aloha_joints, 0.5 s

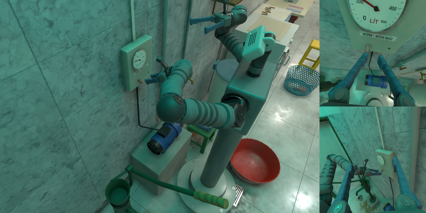R joints 85 43 -19 142 -126 87 30, 353 -58 1432, 58 81 -7, 80 -58 -12, 124. L joints 141 50 -121 141 -137 77 69, 500 169 1174, 77 -10 -63, -12 -99 0, 33. Camera 20 946 1919, 32 -61 -73, -86 -50 3
[2.462, 0.871, -2.110, 2.456, -2.392, 1.350, 1.206, 0.27, 1.492, 0.743, -0.340, 2.477, -2.192, 1.522, 0.522, 1.00]

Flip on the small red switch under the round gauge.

[2.493, 0.943, -2.133, 2.457, -2.369, 1.342, 1.131, 0.27, 1.494, 0.743, -0.342, 2.477, -2.194, 1.524, 0.523, 1.00]
